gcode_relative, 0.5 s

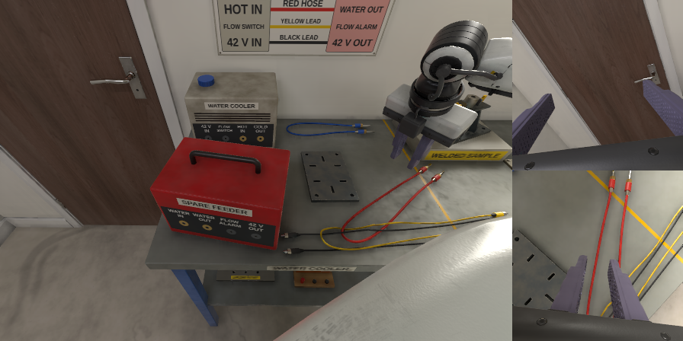R 315 -526 1004, 4 -33 -94, -99 -11 0, 31. L 424 291 1395, 98 -13 -15, -17 -93 -31, 128. Base. Head -29 46. Camera 140 -39 1364, 61 -34 -72, -48 -87 0

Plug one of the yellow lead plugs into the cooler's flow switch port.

T1 G91 G1 X-90.0 Y-74.2 Z-30.6 A-0.5 B0.0 C-11.8 S30.8
